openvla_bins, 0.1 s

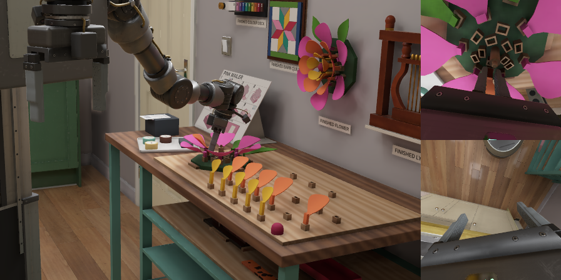R -210 -48 921, -2 97 23, 59 -17 79, 110. L 5 27 2149, -31 92 23, -6 23 -97, 17. Base. Camera 1432, 2 -97 -23

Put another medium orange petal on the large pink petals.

128 128 128 128 128 128 255 130 122 126 128 134 130 38 128 128 128
